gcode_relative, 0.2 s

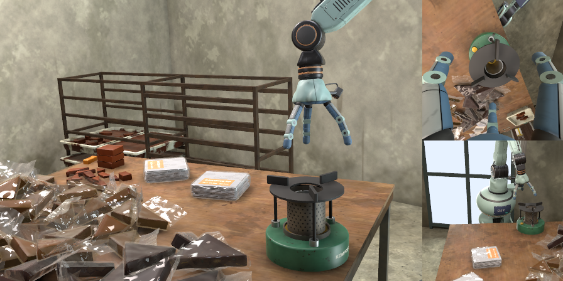R 319 44 274, -4 18 -98, -21 96 19, 142, tips 0 -82 147, 71 41 146, -71 41 147. Base. Camera 337 1248 575, 19 -95 -24, -98 -18 -5

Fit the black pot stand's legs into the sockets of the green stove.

G91 G1 X-13.2 Y-1.0 Z11.8
